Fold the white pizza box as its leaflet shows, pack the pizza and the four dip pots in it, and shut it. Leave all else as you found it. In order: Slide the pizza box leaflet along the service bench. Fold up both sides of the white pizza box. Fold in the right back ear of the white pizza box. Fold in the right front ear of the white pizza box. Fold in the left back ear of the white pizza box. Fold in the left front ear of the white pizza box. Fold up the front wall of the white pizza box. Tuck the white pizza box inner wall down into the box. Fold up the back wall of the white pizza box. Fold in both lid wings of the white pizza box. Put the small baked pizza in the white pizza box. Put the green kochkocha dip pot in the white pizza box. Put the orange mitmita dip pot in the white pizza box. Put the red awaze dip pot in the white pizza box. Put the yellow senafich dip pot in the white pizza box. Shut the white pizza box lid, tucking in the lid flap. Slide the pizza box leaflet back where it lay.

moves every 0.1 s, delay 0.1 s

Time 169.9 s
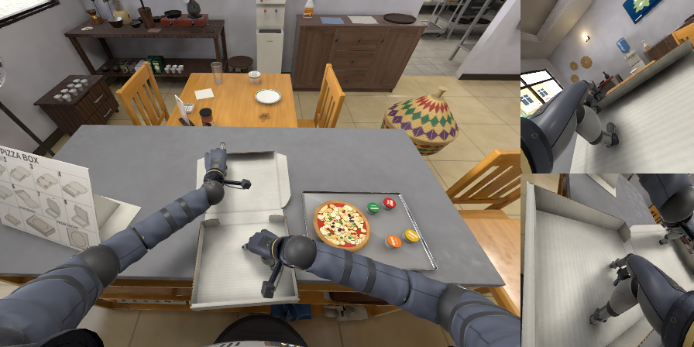C551 R500666300500600500419500558073t515486622i516606624m507544574r490540566l479539559e596618261 L466648386496576565505565424031t516485607i516422608m506456574r490460566l478461559e414615278

Rt504508502 L500497515503500500500t500492499i501507499e505496509
Rt503507501 L499495520500500500500t500501500i500499500m500500501r500500501l500500501
Rt503505501 L499494521496500500500m500500502r500500502l500500502
L499489518494500500500
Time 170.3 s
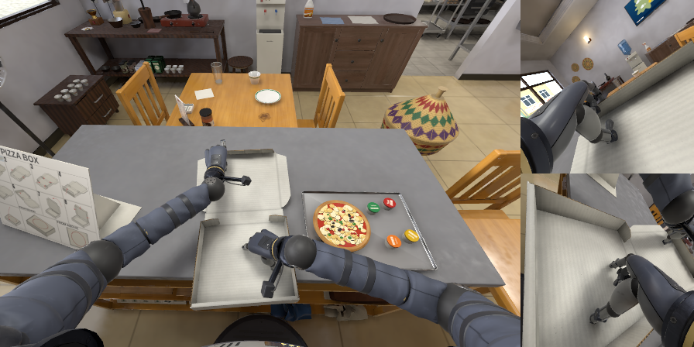C551 R500666300500600500419500558073t515487622i516607623m507544574r490540566l479539559e595617261 L465647391496575566505566425023t516479607i516426608m506456572r490460564l479461558e416613281

Rt504504501i500499501 L499491510495500500500
hold
Ri500498501
R499500501500500500500
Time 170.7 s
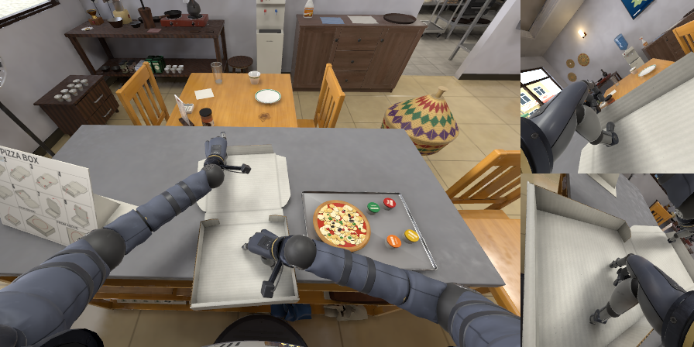C551 R500666300500600500419500558073t515487622i515607623m507544574r490540566l479539559e595617261 L465643396496579561505561421029t516484607i516422608m506456574r490460566l479461560e416610285

hold
Rt502504501
Rt500502500
hold
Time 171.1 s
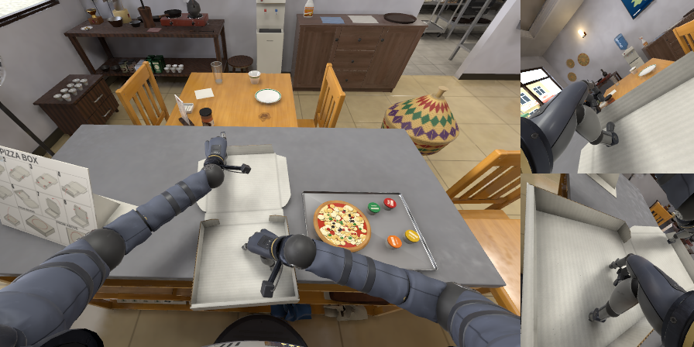C551 R500666300500600500419500558070t518489623i515605624m507544574r490540566l479539559e595617260 L465644395496579561505561421029t516484607i516422608m506456574r490460566l479461560e417610285

R501502500t499502500
hold
R501504500t498502500 L500498501499500500500
R502509499500501500500 L500493503498500500500
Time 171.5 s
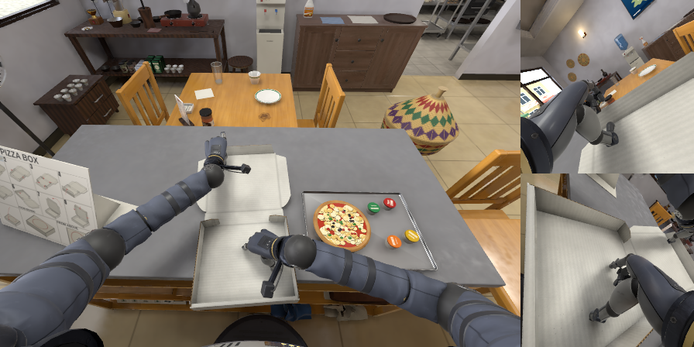C551 R500666300500600500419500558069t518490623i515605624m507544574r490540566l479539559e595617261 L465644395496579561505561421029t516484607i516422608m506456574r490460566l479461560e417610285

R502511498 L500491504498500500500
R503512498500501500500t498502500
L500499501499499500500
hold
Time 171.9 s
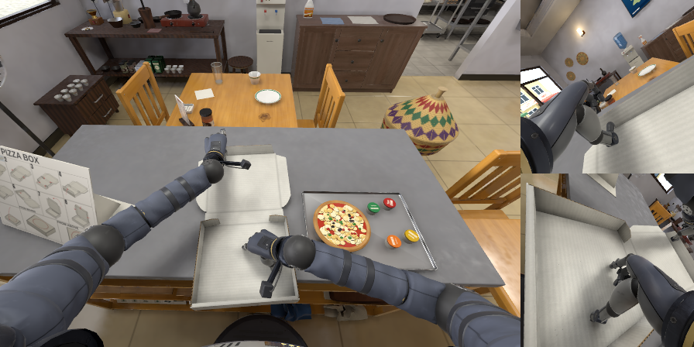C550 R499666300501600500420501559070t515490622i515606624m507544574r490540566l479539559e595618261 L465641397496581559505559420029t516484607i516422608m506456574r490460566l479461560e416608287

hold
hold
Ri501499500 L500501502
hold
L500501501
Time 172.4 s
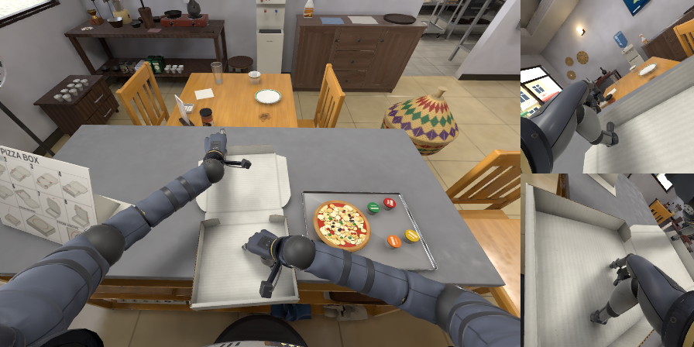C550 R499666300501600500420501560070t515490622i515606624m507544574r490540566l479539559e595618261 L465641397496581559506559419029t516484607i516422608m506456574r490460566l479461560e416608287

Ri502499501
R504503499t500515504i501486503 L500495497
R505483499t500518499i500481498 L500479488499501500500
R504463501501499501500t500518493i500482499 L499472483495503501500
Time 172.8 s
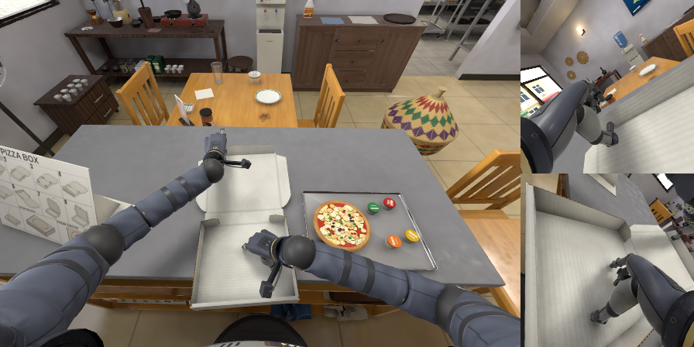C551 R500666300501600499420501560068t516492623i515606623m507544574r490540566l479539559e595618260 L465640396496581559506559419029t516484607i516422608m506456574r490460566l479461560e416608286

R504454504501498501500t500511489i500488489 L497483486490506501500
R506462512501497503500t501509485i501489484 L495497491485507501500
R512482530502494505500t500504491 L494503494483508501500e484477510
R517497544503492507500t500504493i500497492 L495504495483509501500e485476511
